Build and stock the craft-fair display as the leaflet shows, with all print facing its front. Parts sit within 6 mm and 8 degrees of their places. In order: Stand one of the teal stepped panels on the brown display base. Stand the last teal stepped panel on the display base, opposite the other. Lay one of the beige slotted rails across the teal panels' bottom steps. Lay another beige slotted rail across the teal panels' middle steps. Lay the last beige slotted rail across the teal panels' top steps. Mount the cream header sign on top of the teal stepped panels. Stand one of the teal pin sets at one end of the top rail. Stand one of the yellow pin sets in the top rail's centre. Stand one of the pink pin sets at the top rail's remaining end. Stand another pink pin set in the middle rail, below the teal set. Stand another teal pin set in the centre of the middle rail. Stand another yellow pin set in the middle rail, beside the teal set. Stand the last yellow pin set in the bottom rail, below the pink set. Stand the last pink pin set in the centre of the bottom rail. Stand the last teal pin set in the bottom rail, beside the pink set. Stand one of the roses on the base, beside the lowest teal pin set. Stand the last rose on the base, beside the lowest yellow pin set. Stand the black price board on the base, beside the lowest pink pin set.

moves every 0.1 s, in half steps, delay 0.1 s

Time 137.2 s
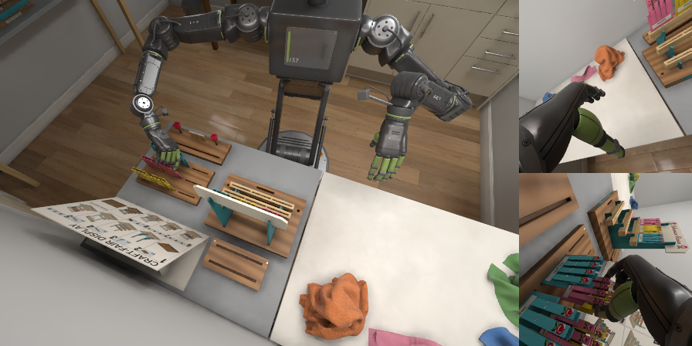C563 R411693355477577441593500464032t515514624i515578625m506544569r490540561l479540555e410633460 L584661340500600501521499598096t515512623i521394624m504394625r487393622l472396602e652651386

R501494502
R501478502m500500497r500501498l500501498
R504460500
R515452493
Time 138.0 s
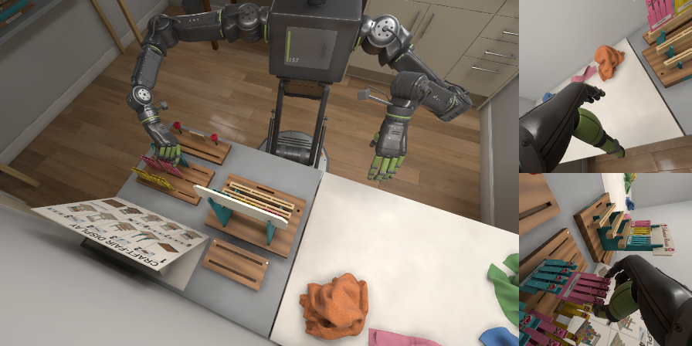C563 R417681351477577441593500464032t515514624i515578625m506544563r490541557l478541551e410631460 L584661340500600501521499598096t515512623i521394624m504394625r487393622l472396602e652651386

R592448459
R592452459499500498500e503494448
R594456458
R594460458r500501499
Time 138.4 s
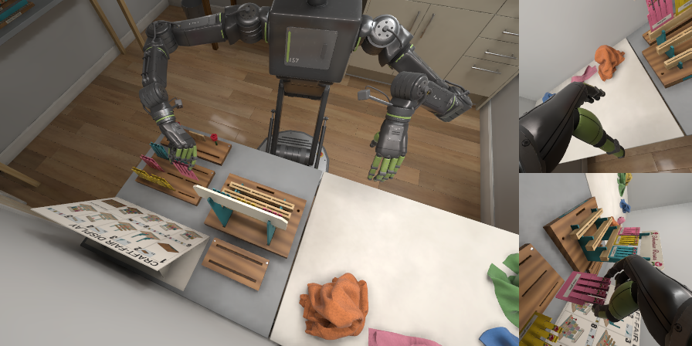C563 R436670342477577441593500464032t515514624i515578625m506545563r490542556l478541551e411631450 L584662340500600501521499598096t515512623i521394624m504394625r487393622l472396602e652651386

R595466460
R597468459
R600474459
R597488463
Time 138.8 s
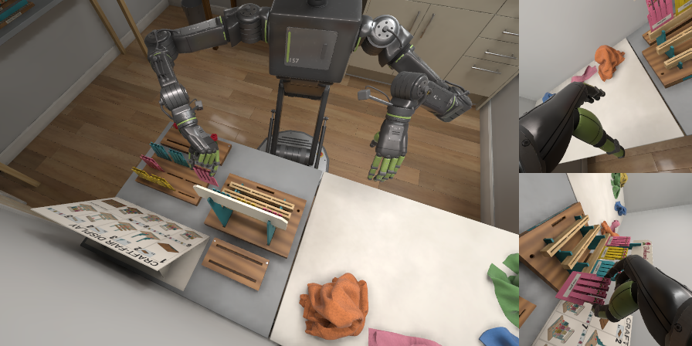C563 R457662332477577441593500464032t515514624i515578625m506545563r490543556l478541551e414631435 L584661340500600501521499598096t515512623i521394624m504394625r487393622l472396602e652651386

R590502470e530500434
R558518483e520500460
R525526494
R506518501
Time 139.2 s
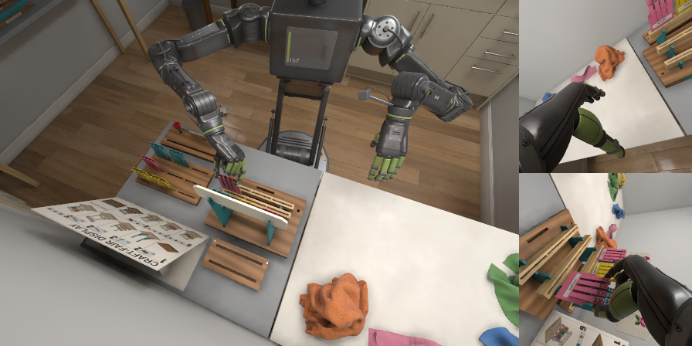C563 R475662325477577441593500464032t515514624i515578625m506545563r490543556l478541551e420630422 L584662340500600501521499598096t515512623i521394624m504394625r487393622l472396602e652651386

hold
hold
hold
hold
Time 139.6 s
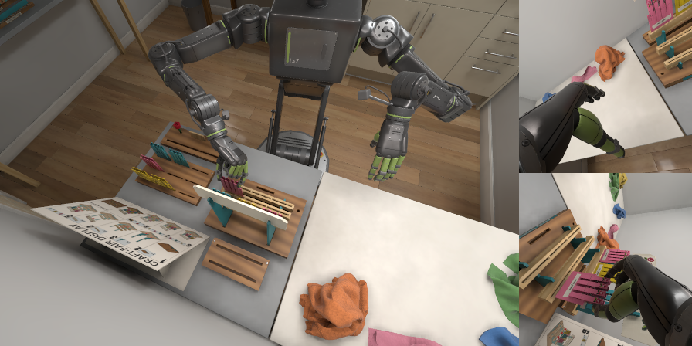C563 R476666325477577441593500464032t515514624i515578625m506545563r490543556l478541551e420632421 L584661340500600500521500598096t515512623i521394624m504394625r487393622l472396602e652652386

hold
R498498504
hold
R498498504
hold
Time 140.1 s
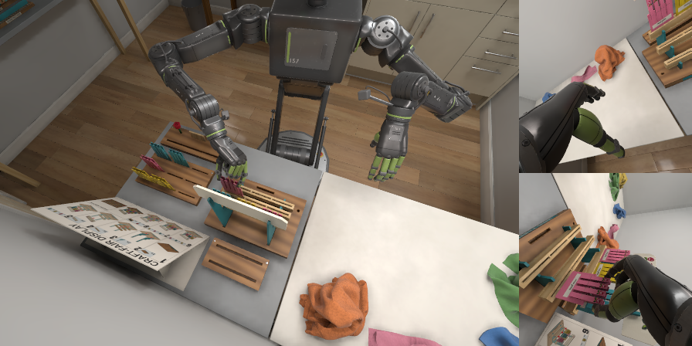C563 R476666325477577441593500464032t515514624i515578625m506545563r490543556l478541551e420632421 L584662340500600501521499598096t515512623i521394624m504394625r487393622l472396602e652652386

hold
R501498502
R503502501
R503508498501502502500
R502510499
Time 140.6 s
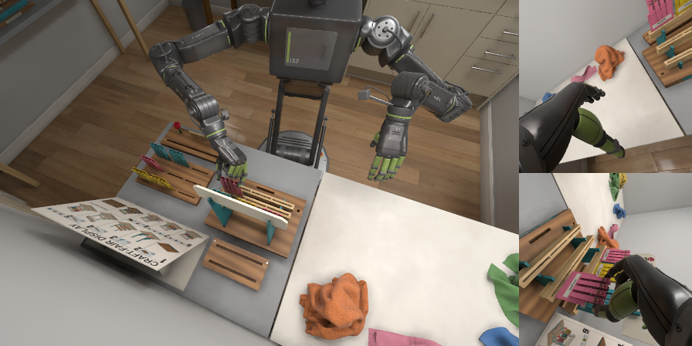C563 R476666325477577441593500464032t515514624i515578625m506545563r490543556l478541551e420632421 L584662340500600501521499598096t515512623i521394624m504394625r487393622l472396602e652652386

R501510502
R501512502
R501516502
R499512503
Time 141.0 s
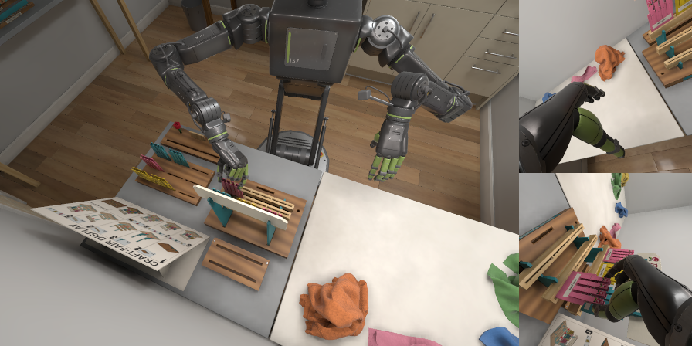C563 R476669325476577442593501463032t515514624i515578625m506545563r490543556l478541551e420633421 L584662340500600501521499598096t515512623i521394624m504394625r487393622l472396602e652652386

R499504503
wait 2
Rt500507500i501493500
Rt499500500i500499500
Rt500498500i500502500
Rt500496500i500504500
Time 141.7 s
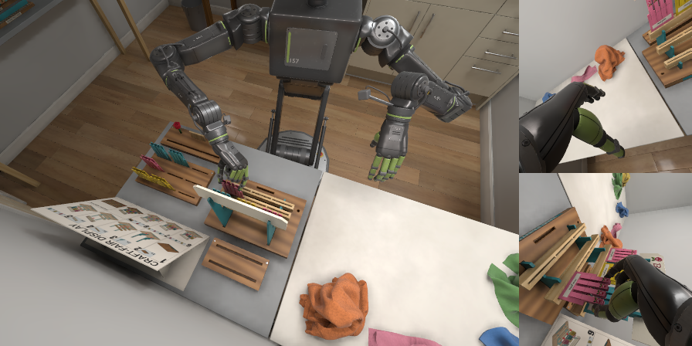C563 R476671325476577441593501463034t515512624i515579626m506545563r490543556l478541551e420634421 L584662340500600501521499598096t515512623i521394624m504394625r487393622l472396602e652652386

Rt500495500i500506500m500499503r500499502l500499501
Rt500496500m500500506r500497503l501497503
Rt500499500m500500506r500498506l500498505
Rm500500506r500499504l500499503
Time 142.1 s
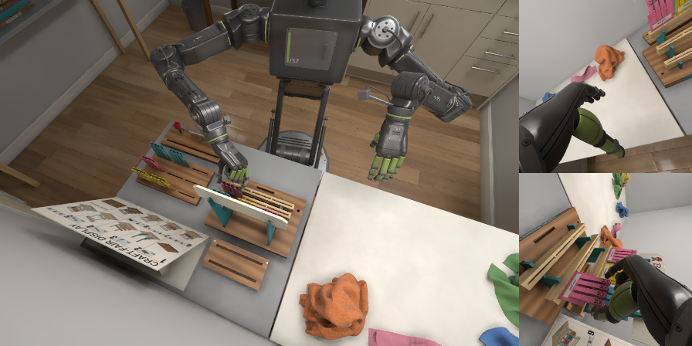C563 R476671325476577441593501463041t515508624i515585625m506544567r490541558l479539553e420634421 L584662340500600501521499598096t515512623i521394624m504394625r487393622l472396602e652652386

Rm500500505r500500503l500500502
Rm500499504r500500502l501500502
Rm500500503r500500502
Rr500500502
Rr500500502l500500502
